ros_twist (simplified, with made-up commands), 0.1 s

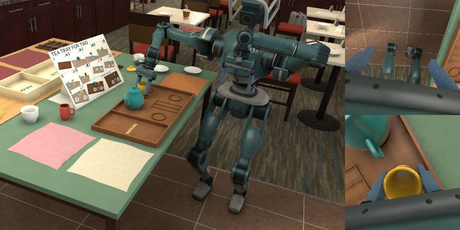R 352 -441 50, 40 -6 -92, -15 -99 0, 57. L 408 84 259, 0 0 -100, 0 -100 0, 110. Base. Camera 1682 444 810, -77 -40 -49, -49 87 8

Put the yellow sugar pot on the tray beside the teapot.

right_twist: {linear: {x: 0.009, y: 0.007, z: -0.016}, angular: {x: 0.00, y: 0.00, z: 0.00}}
right_gripper: {position: 0.052}
left_twist: {linear: {x: 0.000, y: 0.000, z: 0.000}, angular: {x: 0.00, y: 0.00, z: 0.00}}
left_gripper: {position: 0.110}
cmd_vel: {linear: {x: 0.000, y: 0.000}, angular: {z: 0.00}}
